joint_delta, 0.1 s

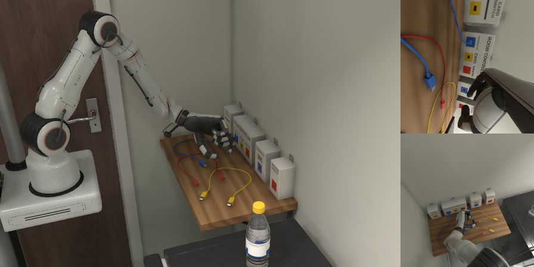R joints -28 36 116 98 -67 -83, 644 44 81, 18 -85 -50, 98 22 -2, 13, tips 25 42 155, 25 91 157, 9 62 105, -14 57 94, -30 55 85. Torso joints 578. Base. Camera 176 -1283 936, 24 85 -47, 95 -30 -4

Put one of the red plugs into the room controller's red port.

R505528476560458521499t500500499i500500500m500500500r500500499l500500500 B500500500
